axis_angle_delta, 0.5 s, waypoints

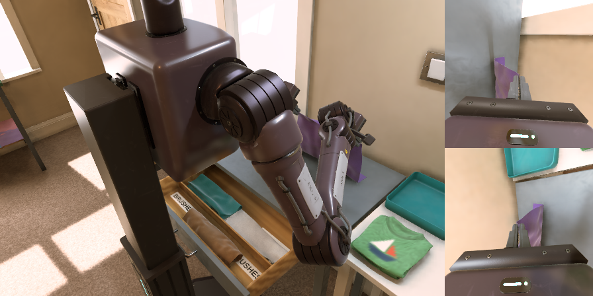R 553 -150 992, 67 0 -74, -74 0 -67, 2. L 549 95 1008, 67 0 -74, 74 0 67, 2. Base. Camera -233 -578 1613, 45 67 -59, 79 -61 -10

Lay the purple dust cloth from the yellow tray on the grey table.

right position: -13.2 0.0 -12.4; rotation: -0.01 1.00 -0.01 29.0; gripper: 0.4
left position: -14.4 0.0 -13.6; rotation: 0.00 1.00 0.00 29.0; gripper: 0.4
base: 0.0 0.0 0.0
